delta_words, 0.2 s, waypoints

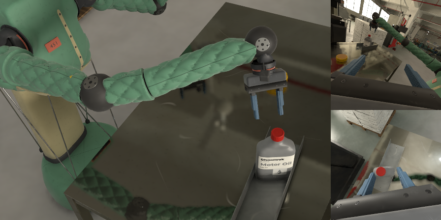R 186 975 858, 7 86 -50, -99 0 -13, 60. L -49 904 1631, 1 13 -99, -98 -17 -3, 110. Camera 2141, -9 73 68, 99 12 0

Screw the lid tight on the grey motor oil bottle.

R left 36 up 15 away 14 tipaway 0 L near 1 tipaway 0
